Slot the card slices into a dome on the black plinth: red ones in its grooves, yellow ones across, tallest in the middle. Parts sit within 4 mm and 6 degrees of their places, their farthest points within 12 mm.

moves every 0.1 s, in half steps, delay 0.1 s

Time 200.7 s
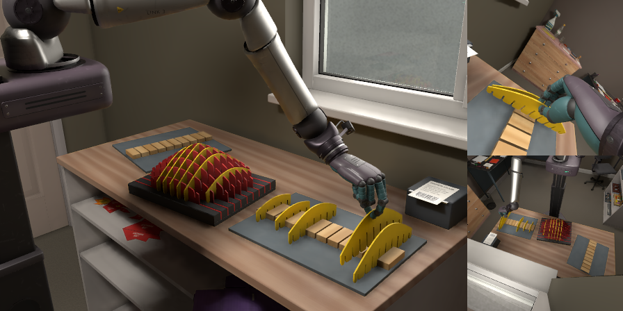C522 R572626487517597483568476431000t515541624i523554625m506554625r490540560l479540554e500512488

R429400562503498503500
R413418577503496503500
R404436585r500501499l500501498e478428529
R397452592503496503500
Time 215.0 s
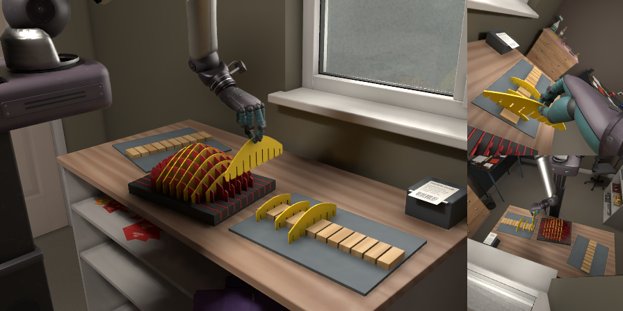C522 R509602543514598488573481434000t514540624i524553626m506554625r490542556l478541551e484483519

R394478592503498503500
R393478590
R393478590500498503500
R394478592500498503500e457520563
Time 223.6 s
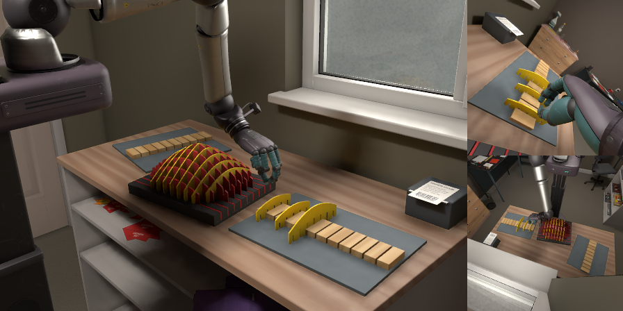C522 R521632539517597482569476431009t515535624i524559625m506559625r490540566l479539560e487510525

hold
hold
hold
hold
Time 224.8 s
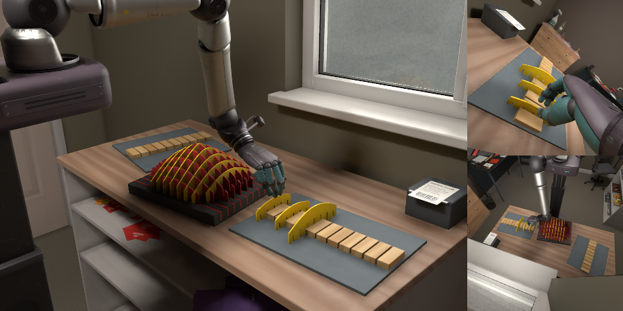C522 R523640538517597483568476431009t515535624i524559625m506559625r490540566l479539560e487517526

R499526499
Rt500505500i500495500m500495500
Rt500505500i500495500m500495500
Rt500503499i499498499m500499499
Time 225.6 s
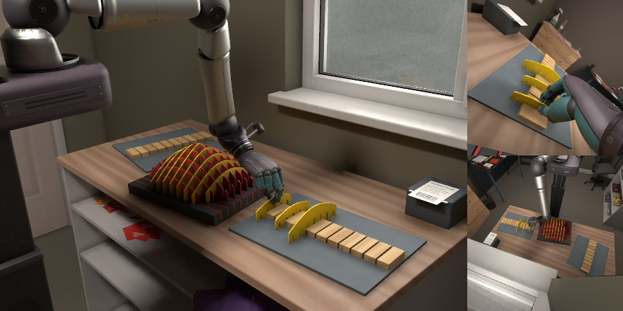C522 R522644538517597483568476431000t515541624i524554625m506554625r490540564l479539558e487521527

R499492499r500500497
R499476499r500500497l500500498
R496448501r500500497l500500498
R488416508
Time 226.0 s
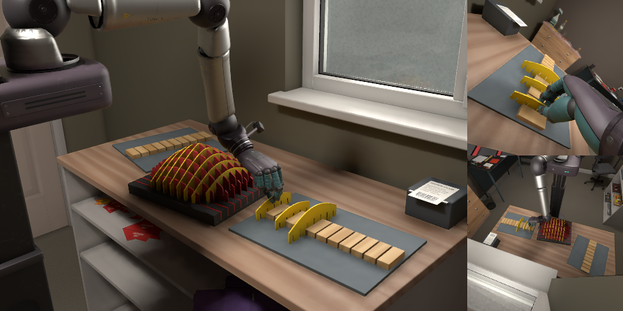C522 R522642538517597483568476431000t515540624i524554625m506554625r490540560l479540555e487520526

R468396522500498503500r500501497l500501498
R447392540
R426402556501498504500
R413416568503498503500r500501499l500501498
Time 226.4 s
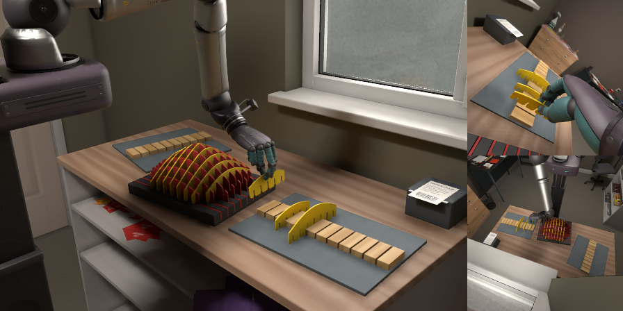C522 R517626542516597483569477432000t515540624i524553625m506554625r490541557l478541552e486506526

R403428575503496503500
R399438579503496503500
R395446581503496503500r499501499
R393454582503496503500
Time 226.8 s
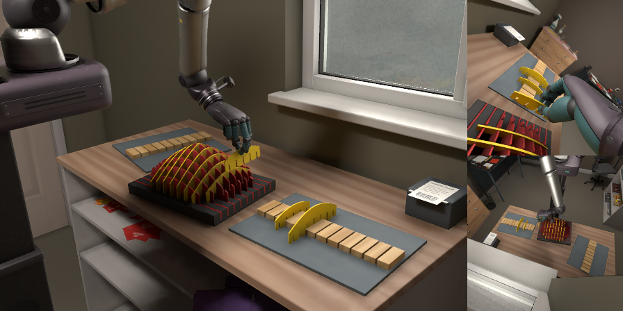C522 R501614555515598485571479433000t515540624i524553625m506554625r490542557l478542551e481496532

R392460583503496503500
R390464585503496503500
R392468586504496504500
R390474585
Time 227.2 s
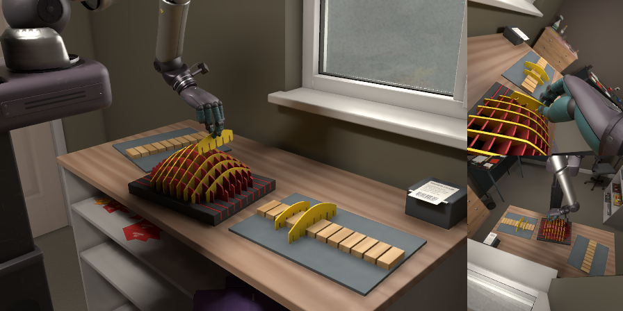C522 R482607570514598487573481434000t515540624i524553625m506554625r490542556l478542551e473493540

R389482586504496504500
R389490586504496504500
R390506585504496504500
R393526582503496503500
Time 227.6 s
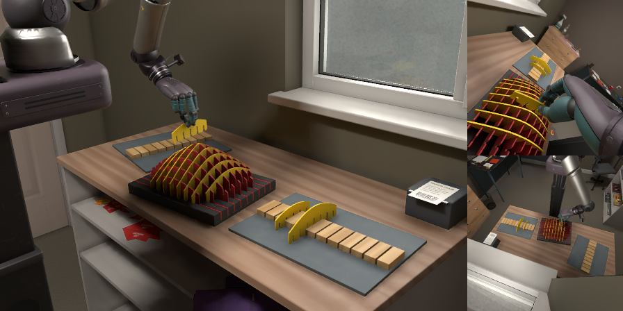C522 R464604585512599489575484435000t515540624i524553625m506554625r490542556l478542551e463495549

R406550572503496503500
R425578557
R451586535
R474576516
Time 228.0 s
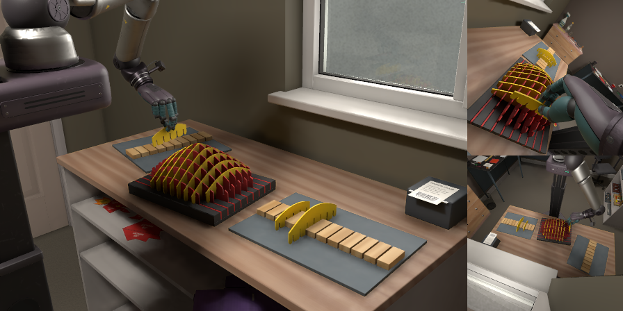C522 R448614597511599490576485437000t515540624i524553625m506554625r490542556l478542551e451506558

R490550504
R499524499
hold
hold
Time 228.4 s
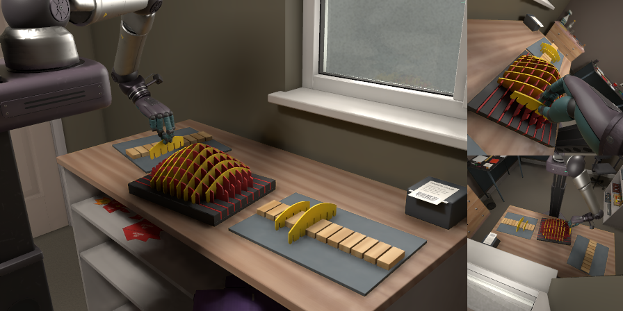C522 R446622599511599491576486437000t515540624i524553625m506554625r490542556l478542551e446515561

hold
R500510497499498501500
R502522496497498503500
R500540494
R500550494
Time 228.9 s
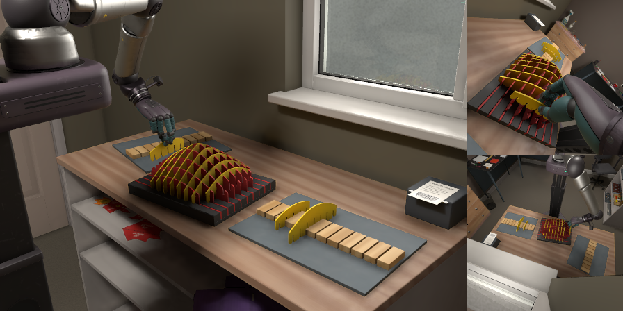C522 R446624599510599490577486437000t515540624i524553625m506554625r490542556l478542551e446517561

R500548494
R502540496
R500524497
hold
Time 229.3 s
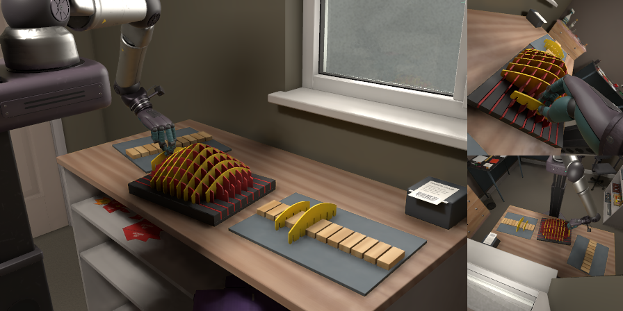C522 R447632599510599489577486437000t515540624i524553625m506554625r490542556l478542551e444523561

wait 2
Rt501511496i498495498m500494497r500501500
R500498497t500504499i499498499m500498499r500501500
R500494497t500499500i500501500m500501500r500499500
R500490497t500497500i501503500m500503500r500499500
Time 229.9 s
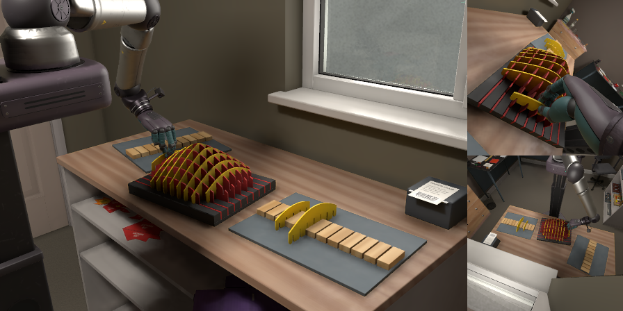C522 R447633599510599490577486438000t515540625i524554625m506554626r490543556l478542551e444524562

R500474497t500496500i501504500m500504500
R499462499
R490464507503500500500i500502500m500502500r500499502l500499502
R481480512504500499500t500499500i499501500m500501500r500499503l500499503
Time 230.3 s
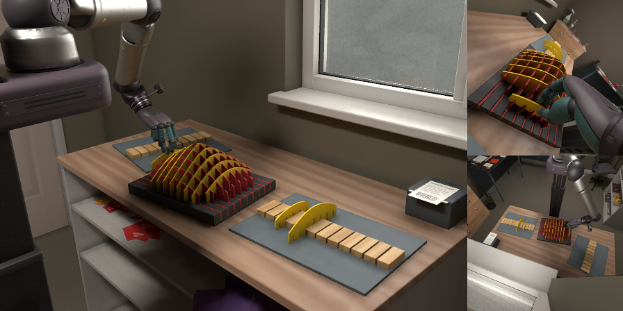C522 R446629599510599490577486438007t515536625i525558625m506558626r490542556l478542551e445522561

R483500511504500499500r500499507l501498506
R490514504l500499504
R497522497l500500502
R502526496r500500502l500500502
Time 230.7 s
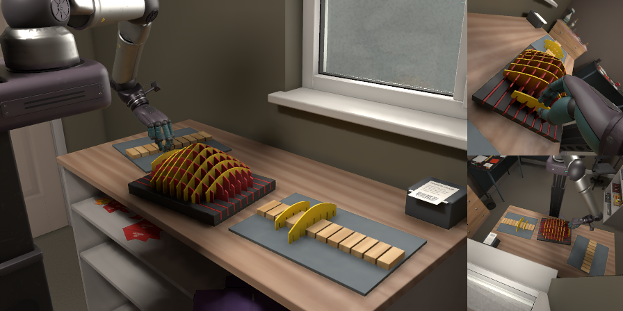C522 R444629601510599492577487437008t515535624i524559625m506559626r490540563l478540556e443521562

R502530496r500500502
R500534494r500500502
R500524497l501500501
Ri500501501r500500501l501500501
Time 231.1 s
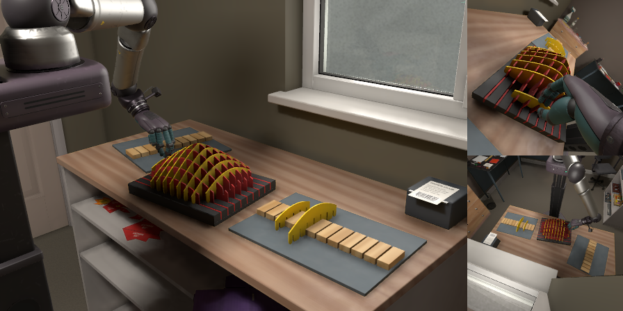C522 R444634601510599492577487437008t515535624i524558625m506558625r490540565l478540558e442525562

Ri500502501m501501500
Rl500499501
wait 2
R502492496i500503501
R504472493
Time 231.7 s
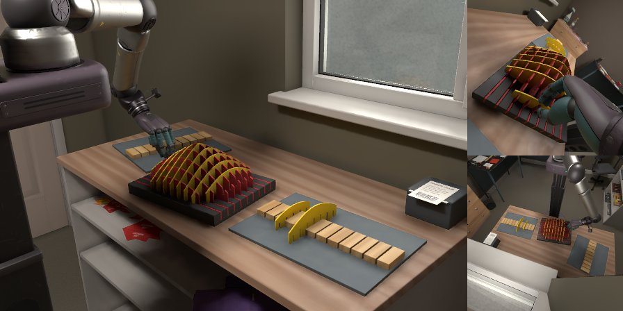C522 R444634601511599491577486437008t515535624i523558625m507559625r490540566l478539559e442526562

R515438483i501503501
R530408471i501500500
R555400451500502500500i500499499
R577412433499504499500
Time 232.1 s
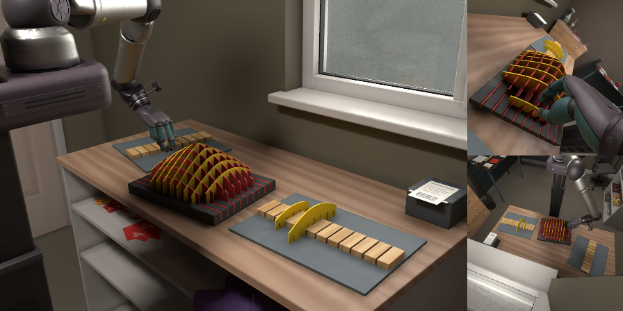C522 R446626599510599492577487437009t515535624i524561626m507559625r490540566l478539559e446518561

R593434418497504497500i500499500
R603456411
R607474407497502497500
R609488405497504497500
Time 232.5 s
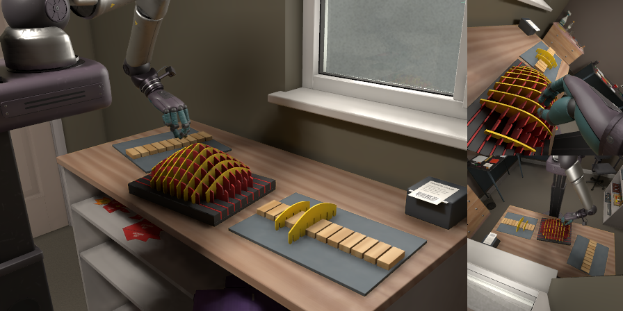C522 R460614587511599491576486436009t515535625i524559626m507559625r490540566l478539559e460503553

R609496402496504496500
R610502404496504496500
R610504404
R610504404497504497500
